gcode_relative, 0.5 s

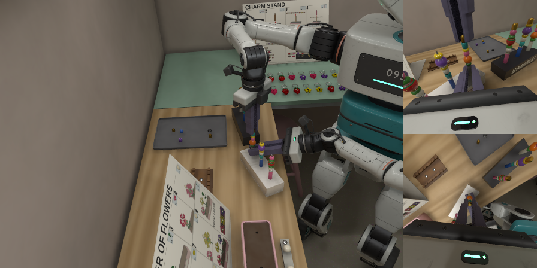R 338 -320 162, 0 0 -100, -100 6 0, 12. L 337 -316 65, 39 -85 -35, -91 -41 0, 11. Base. Camera 1020 138 864, -53 -54 -66, -66 75 -9

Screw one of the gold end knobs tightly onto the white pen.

T1 G91 G1 X-1.8 Y1.0 Z-0.1 A-0.1 B-0.1 C-57.8 S0.0
T2 G91 G1 X0.0 Y0.0 Z0.0 A0.0 B0.0 C0.0 S8.7
